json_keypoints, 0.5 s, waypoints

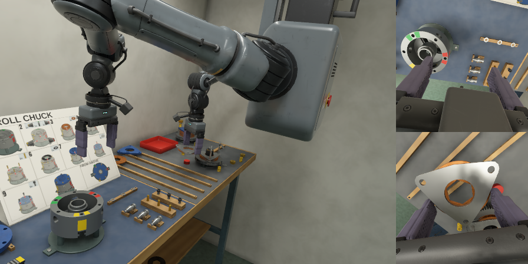R 395 -190 969, 0 0 -100, 87 -50 0, 91. L 447 294 1074, 0 0 -100, 0 -100 0, 94. Base. Camera -132 829 1376, 43 -86 -28, -87 -48 14
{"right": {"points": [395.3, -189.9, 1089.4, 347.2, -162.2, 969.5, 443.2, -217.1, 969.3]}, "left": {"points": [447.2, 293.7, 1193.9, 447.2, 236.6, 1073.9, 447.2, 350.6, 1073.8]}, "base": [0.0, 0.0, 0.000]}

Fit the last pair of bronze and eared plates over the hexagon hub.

{"right": {"points": [366.0, -347.4, 1119.5, 321.9, -322.1, 999.7, 409.3, -371.9, 999.3]}, "left": {"points": [447.0, 293.5, 1194.0, 447.0, 236.5, 1074.1, 447.0, 350.5, 1074.0]}, "base": [0.0, 0.1, 0.000]}
